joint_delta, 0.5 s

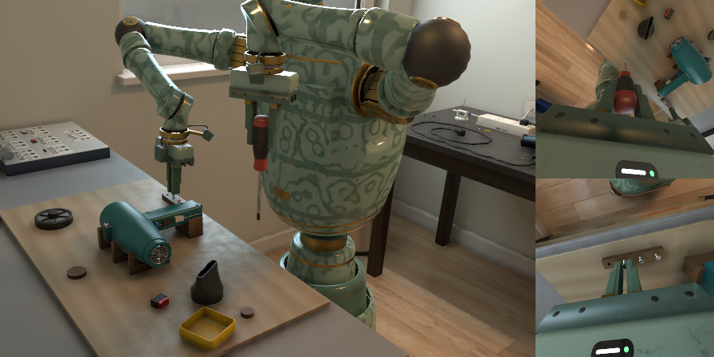R joints 113 48 -128 139 -130 77 -110, 337 -200 55, 5 0 -100, -1 100 0, 8. L joints 132 48 -95 128 155 -112 146, 359 176 291, 0 0 -100, 50 -86 0, 29. Torso joints 278. Base. Camera 926 902 586, -58 -72 -37, -79 61 4

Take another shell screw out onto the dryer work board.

R485494495493485494508515 L500500500500500500500472
